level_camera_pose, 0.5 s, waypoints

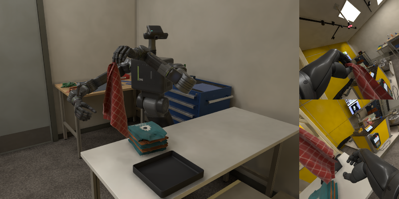R -325 452 1212, 90 33 -28, -29 -1 -96, 34, tips 15 22 124, 21 71 125, 4 71 125, -12 72 122, -28 74 110. L -166 147 1135, -41 59 -69, 30 81 51, 0, tips 16 -46 121, 21 -58 125, 4 -54 123, -13 -53 122, -28 -55 109. Base. Camera 1482, 0 29 96, 100 -2 0
R419613553590533472471499404034t500500500i500500500m500500500r500500500l500500500 L459537534459559431530581551000t500500500i500500500m500500500r500500500l500500500 B500500500

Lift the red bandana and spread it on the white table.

R418607548594513469469500405033i500499500m500499500l500499500 L459533537458558430530582549000t502490495i499511496m500501499r500499500
